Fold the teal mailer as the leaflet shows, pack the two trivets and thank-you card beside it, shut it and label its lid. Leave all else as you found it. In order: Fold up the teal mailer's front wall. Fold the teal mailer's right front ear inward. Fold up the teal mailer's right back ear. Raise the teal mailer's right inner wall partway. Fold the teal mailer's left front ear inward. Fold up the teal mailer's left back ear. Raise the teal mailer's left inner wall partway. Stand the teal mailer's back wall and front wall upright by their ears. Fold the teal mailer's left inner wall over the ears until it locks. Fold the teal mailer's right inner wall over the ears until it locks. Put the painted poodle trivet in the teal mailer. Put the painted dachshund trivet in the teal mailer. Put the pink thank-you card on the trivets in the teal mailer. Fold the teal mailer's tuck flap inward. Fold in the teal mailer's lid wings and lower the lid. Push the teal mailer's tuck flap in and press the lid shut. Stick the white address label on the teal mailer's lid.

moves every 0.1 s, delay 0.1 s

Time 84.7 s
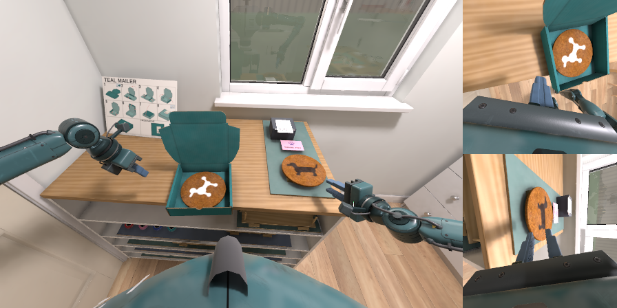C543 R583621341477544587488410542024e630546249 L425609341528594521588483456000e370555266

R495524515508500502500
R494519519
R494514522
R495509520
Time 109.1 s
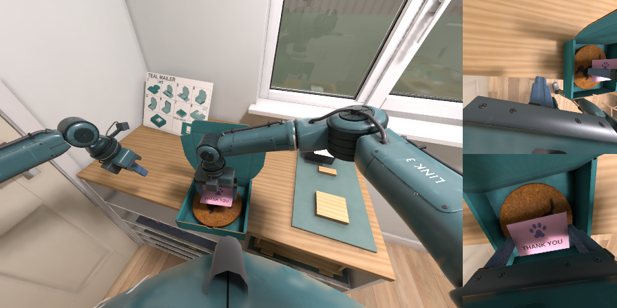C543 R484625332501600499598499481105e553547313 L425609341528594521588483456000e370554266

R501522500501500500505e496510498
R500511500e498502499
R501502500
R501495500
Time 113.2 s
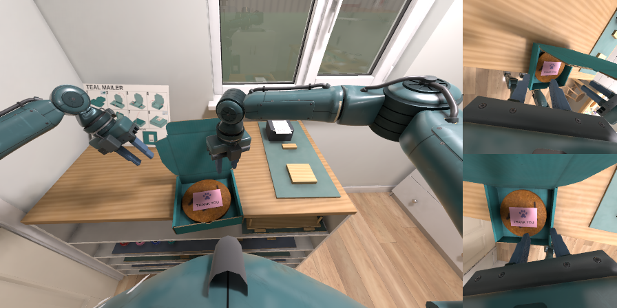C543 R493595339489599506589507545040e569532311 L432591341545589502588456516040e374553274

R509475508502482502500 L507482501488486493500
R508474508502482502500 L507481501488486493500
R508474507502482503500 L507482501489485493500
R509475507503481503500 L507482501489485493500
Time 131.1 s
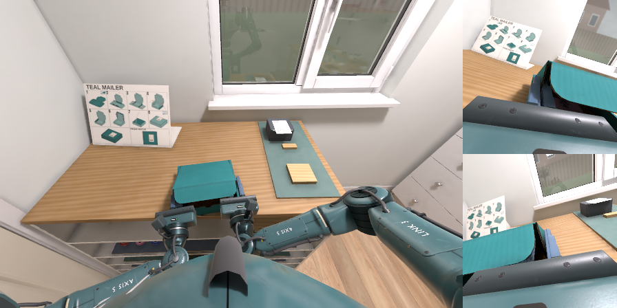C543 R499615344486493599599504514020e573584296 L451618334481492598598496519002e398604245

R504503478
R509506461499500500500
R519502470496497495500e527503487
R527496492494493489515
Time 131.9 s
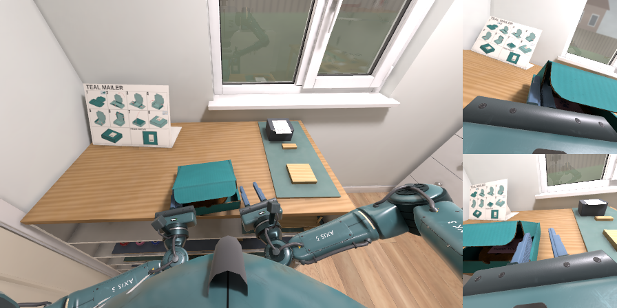C543 R512613335473509596595487528035e592577292 L451618334481492598598496518002e398604245

R506490514492491485500e517463506
R505490514492491485500e515461506
R505490514492490486500e513462503
R505490513492490486515e511462502
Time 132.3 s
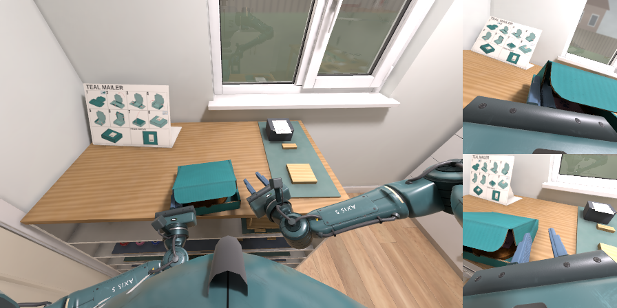C543 R514608341464527589586472543035e600561294 L451618334481492598598496518002e398604245

R503488511492491486500e507462503
R500486508492491486500e503460504
R496483504492490486500e498457506
R494482501492490486500
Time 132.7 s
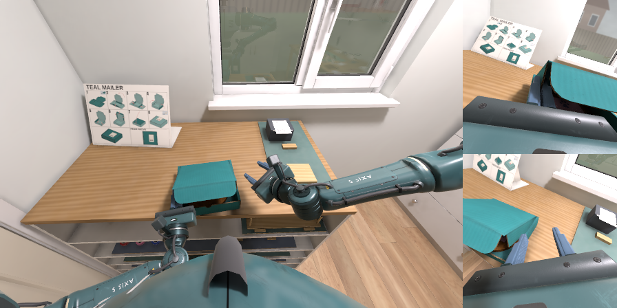C543 R515603345459544580572462558050e603545295 L451618334481491598598496518002e398604245

R492481498491491485500e488456506
R491480497491491485500e486458504
R489480496492491486500e483457503
R489482497492491486500e478459503
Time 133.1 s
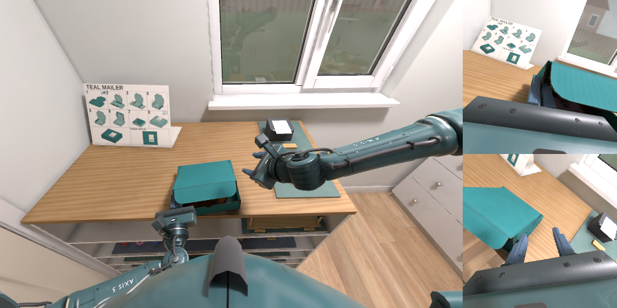C543 R511594344459562567554457572050e600527297 L451618334481491598598496519002e398604245

R486488496492491485500e474465505
R482494496491491485500e471472507
R478500495491491486500e465481510
R475504495491490486500e461483510
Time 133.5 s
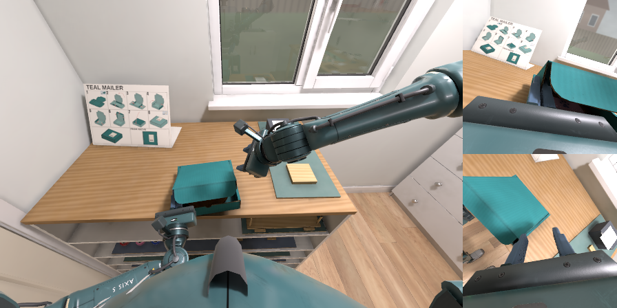C543 R504589342465576554535457583050e589512299 L451618334481491598598496519002e398604245

R474506495492490486500e456484510
R474506495492490486500
R474505495492491486500
R474505494492491486500
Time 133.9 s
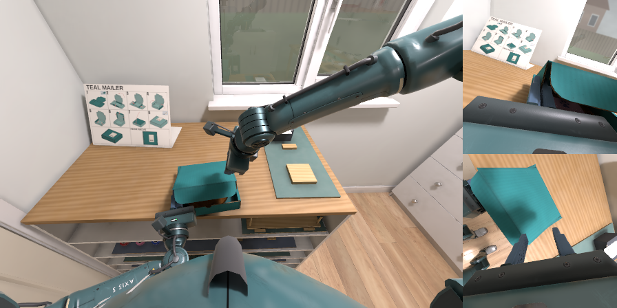C543 R493592340475588540514462592050e572506303 L451618334481491598598496519002e398604245

R474506494492491486500
R473506495492490486500
R474505495492490486500
R476504495492491487500
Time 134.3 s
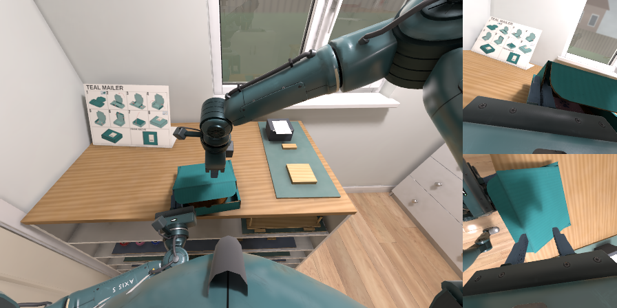C543 R481594337489596527494473596050e555508307 L451618334481491598598496519002e398604245

R484503496495494491500
hold
hold
hold
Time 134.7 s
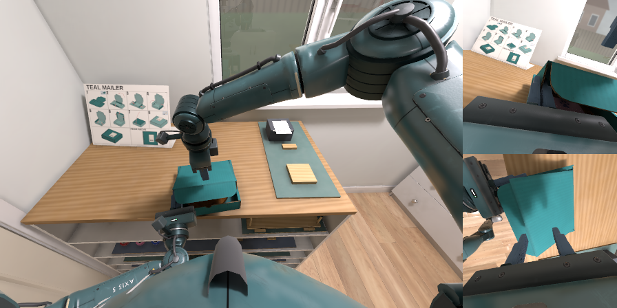C543 R476595336498598520485480597050e544512308 L451618334481491598598496518002e398604245

R500500501
hold
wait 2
R499510493501500501500e496497498
R498520486502500501500e493499498
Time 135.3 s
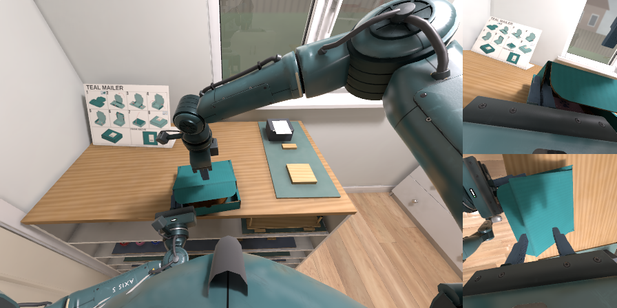C543 R476595336497598521485479597050e544512308 L451618334481491598598496519002e398604245

R496524482503500501500
R497524483503500501500
R499523485503499501500
R500520489 L500502500498500499518
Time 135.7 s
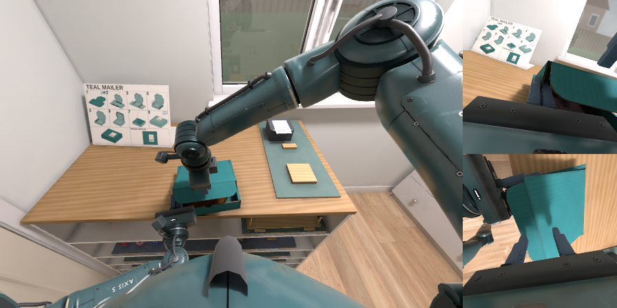C543 R475605329496597525485475596050e541512307 L451618334481491598598496519002e398604245

R501513494501500500500
hold
hold
L500500497
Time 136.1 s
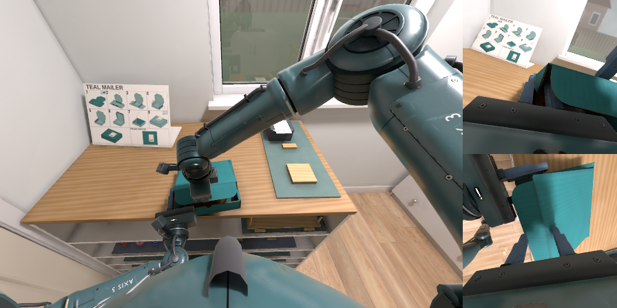C543 R475609326496596526485473595051e539514307 L451619334481493598598495519020e398604245

L504503478
L506506460499500501500e496499482
L493500466493501501500
L477492484486502500530
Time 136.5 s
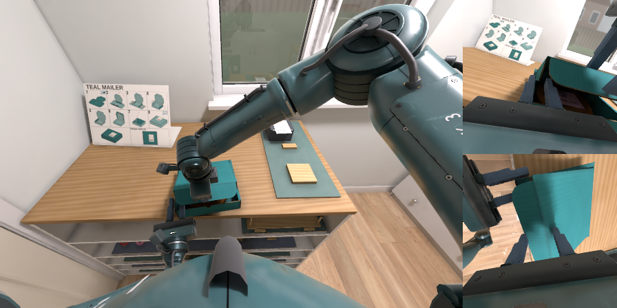C543 R475609326496596526485474595050e539514307 L452620324482495598598496518020e397604241

R500502500501500500500 L471490501482502498500
R500504499503500501500e500504501 L475492511481502496500
R500506498503500501500e502508503 L481495521482502494500
R500506498502500501500e502508503 L485498529482502493500
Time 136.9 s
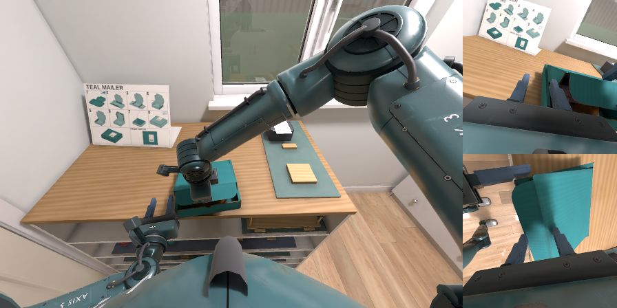C543 R475610326495596529485471594051e539514308 L442616325485521597599497516046e385594239

R500504499501500500500e501505502 L486500532482502492500
Re500503501 L487500532482502491500
L488500532482502491500
L489500533482502491500
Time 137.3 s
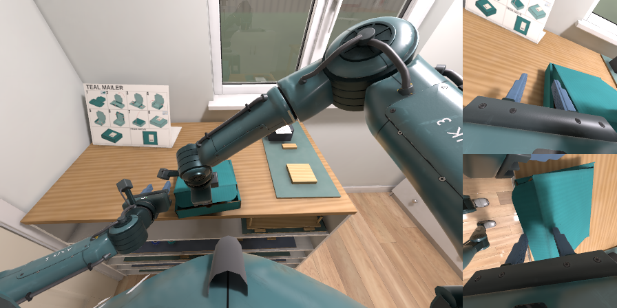C543 R475611326495595530485469594050e540517308 L436616338491546588598490515050e379586247

L492501535482502490500
L498502538482503490500
L505504542482504490500
L511506546482504490500
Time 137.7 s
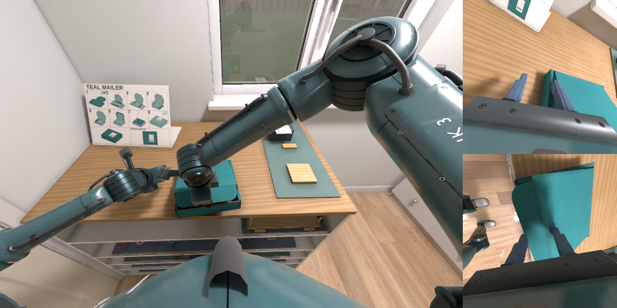C543 R475611326495595530485469594050e540517308 L434617354501567574597482515050e379581259

L516507548483504490500e527497548
L520508547484504490500
L526511540485504492500
L533516531487504494500
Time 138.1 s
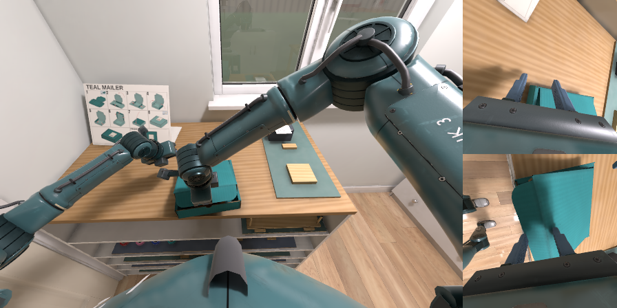C543 R475612326495595530485469594050e540517308 L440620374515582555595472515050e390580278

L542522520490504496500
L545527511491503497500
L536528501490503498500
L521524493491503499500
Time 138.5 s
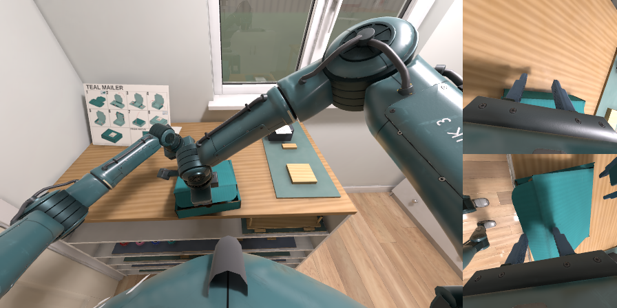C543 R475612326495595530485469594050e540517308 L457629381523588541594469515050e407581292

L509515488494502499500
L504507486
L501502491
hold
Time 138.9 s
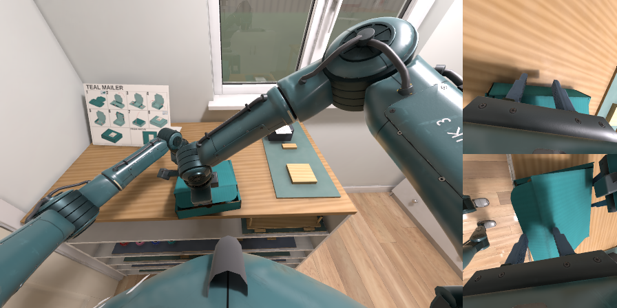C543 R475612326495595530485470594050e540517308 L461634377525591534594469515050e412582293

hold
hold
L500500499
hold
hold
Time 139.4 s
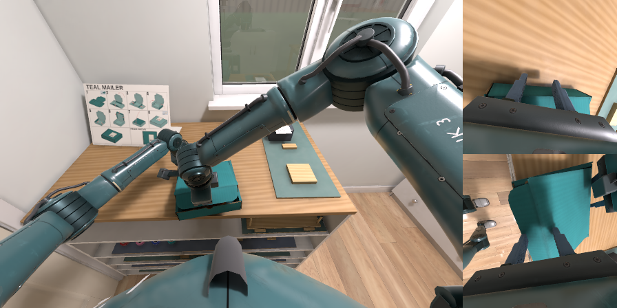C543 R475612326495595530485470594050e540517308 L461634376525591534594469515050e411583292

hold
R500504507501499500492
R500508513502499500488
R500510516502499500500
R499512516503500500500e499513503
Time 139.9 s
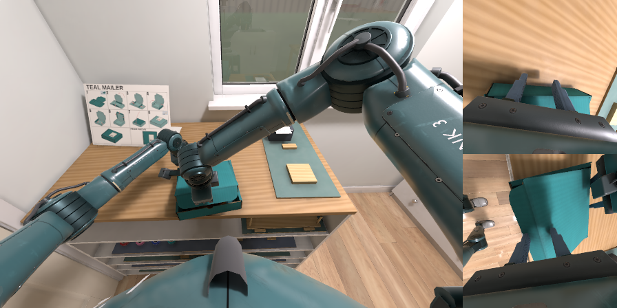C543 R475613328495595531484469594039e539518309 L461634376525591534594469515050e411583293

R499513511506500500500e499514503
R499513504508500501500e499514503
R499513499510500502500e499514503
R500514498510500503497e502519504
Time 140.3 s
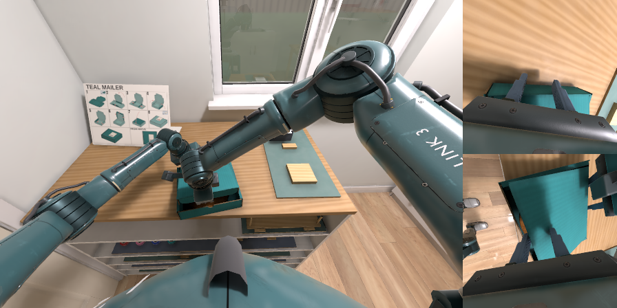C543 R475617332494593537484462591039e539523310 L461634377525591534594469515050e411583293

R500515497510500503508e502522504
R500513495509500502500e501523503
R500506493e502514502
R501499491501500500510e503504501
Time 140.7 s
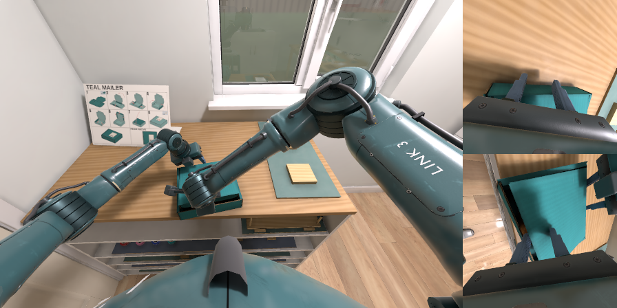C543 R475623330492586550486449585039e540531311 L461634376525591534594469515050e411583292

R503496485500500500506e501497500
R504498481e497498499
R502500486
R501500494
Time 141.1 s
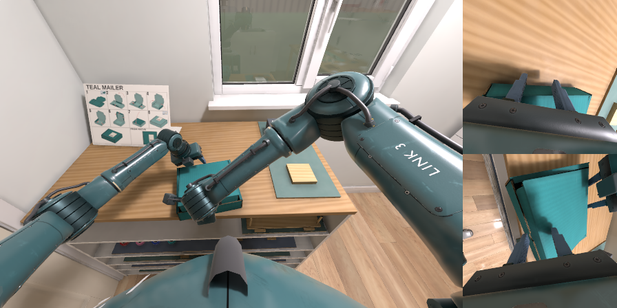C543 R476622325491585552486448584045e540532311 L461634376525591534594469515050e411583292

hold
hold
hold
R502505501501499500500
R503511501502498500500
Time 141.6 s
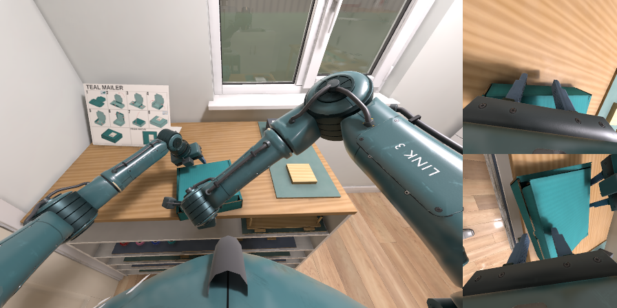C543 R476622323491585551486448584045e540532311 L461634376525591534594469515050e411583292

R503516500505498501500e500520501
R501518500509499502500e501529501 L499497501e500500500
R501521500510500502500e501536500 L492481502502498501500e490493500
R500521500509500502500e501536498 L486464501504498501486e481487499
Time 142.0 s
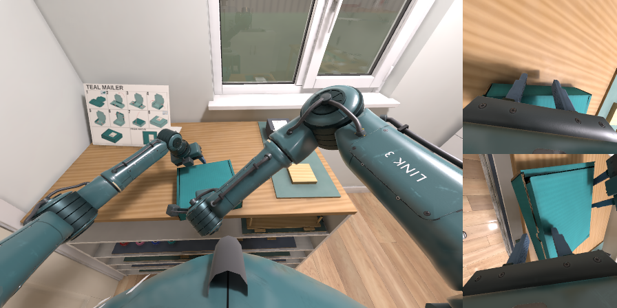C543 R477628323489581558485441580045e540539312 L461634376525591534594469515050e411583292

R500514500506500501500e500523498 L485463492503502503500
R500503499e500508499 L489472482500508504500
R500486500e504489502 L492481474498512505500
R501468501497499500476e511474504 L493484469497515506500
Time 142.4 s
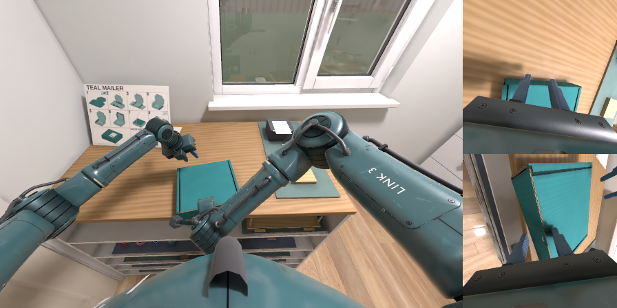C543 R477633324488574566486433573046e540548312 L456621373522590536595472511036e403578291

R506462505502498501500 L495485465497517507500
R512471507507497502500 L495486465497517507500
R516481510511495503500 L495487466497517506500
R519485512514494504500 L494487466497517506500
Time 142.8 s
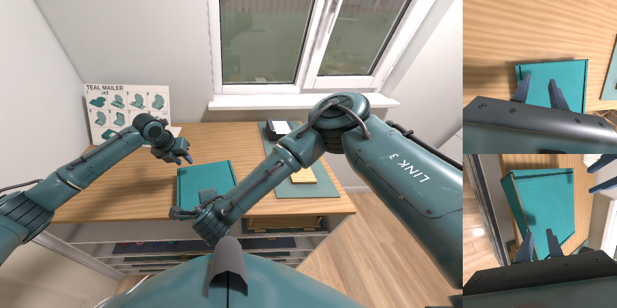C543 R480620325485572568485430570023e545539313 L453614359521594528598481489036e395575287

R520487511515493505500 L494486466497517506500
R520488510515493505500e524500501 L495488468497515506500
R520488511515494504500e528509500 L497492480497510504500
R519488510514495504500e530512499
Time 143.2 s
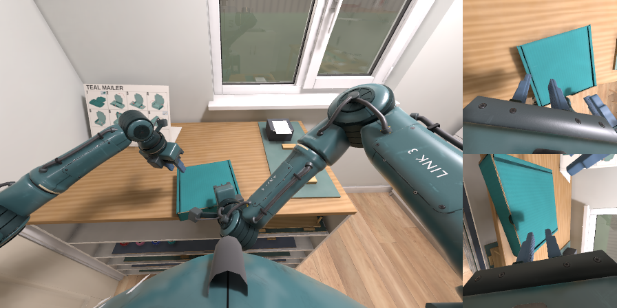C543 R488614330474555579484416553022e554537313 L451608345519596520594489467036e388571283

R513493506509496503500e520508499 L500500500
Re508503498 L500501500500500500500
R499499500
hold
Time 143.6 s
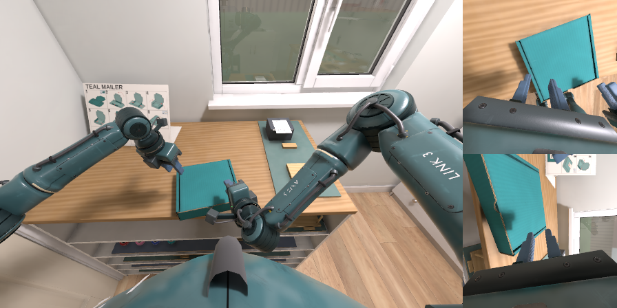C543 R493611333468543585485410540022e563540313 L450607343518597517593490464036e388571283

hold
hold
hold
B500500501
B500501510
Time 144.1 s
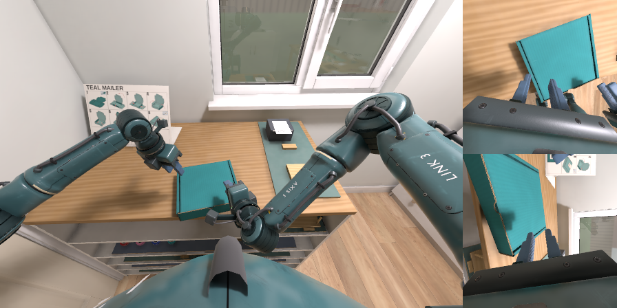C543 R493611333468543585485410540022e563540313 L450608343518597518593490464036e388571283

B500503527
B501506545
B501508558
B500509564
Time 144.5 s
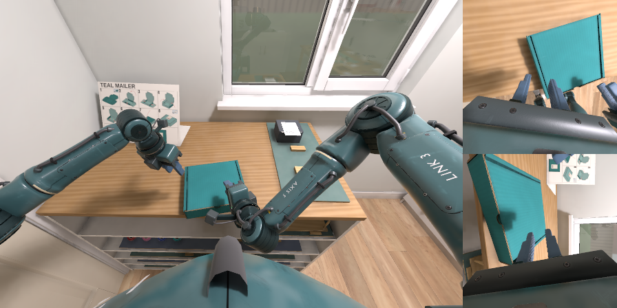C543 R493611333468543585485410540022e562540313 L450608343518597518593490464036e388571283

B500509563
B500507554
B500505538
B500502520
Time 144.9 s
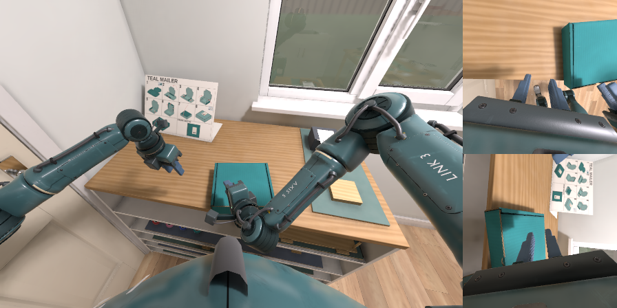C543 R493611333468543585485410540022e563540313 L451608343518597518593489464036e388571283

hold
hold
hold
hold
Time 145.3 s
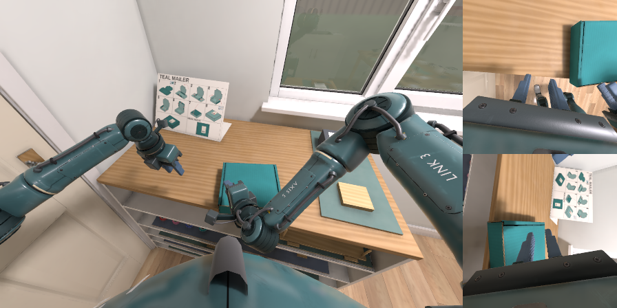C543 R493611333468543585485410540022e562540313 L450608343518597518593489464036e388571283

R520498510501505500500e526509496
R542496520502510500500e551516490
R553496525502512500500e562522482
R552495525502512500500e558521477
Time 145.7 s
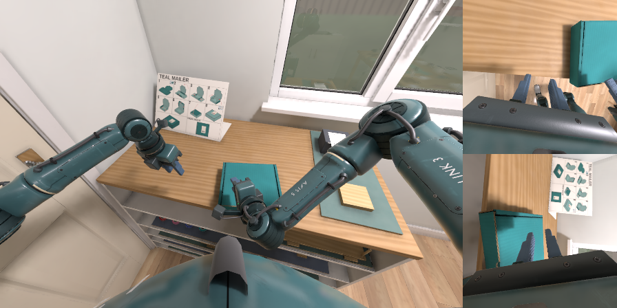C543 R502610337474542587488409540022e573543311 L451608343518597518593489464036e388571283

R552495525502513500500e552519474
R552495525502513499500e542508477
R552495524502512499500e532497481
R552495524503512500500e526490484
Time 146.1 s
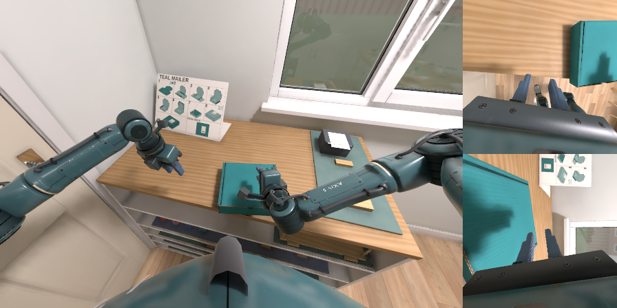C543 R524608347491540591494408539022e594550301 L450608343518597518593490464036e388571283

R552495524503513500500
R551495524502513500500
R552495524502513500500
R552495524502512500500e515492487
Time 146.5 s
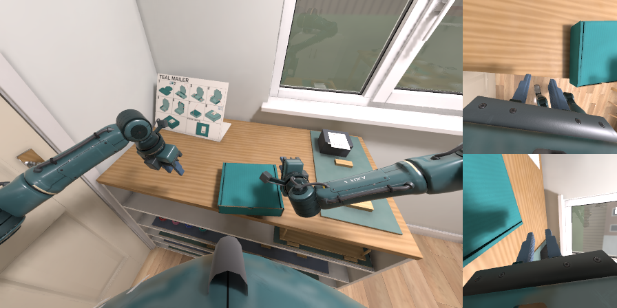C543 R546606357507536593501407536022e605547294 L450608343518597518593490464036e388571283

R552495524502512499500
R551495524502512499500
R551495523502513499500
R552495523502513500500e507496493
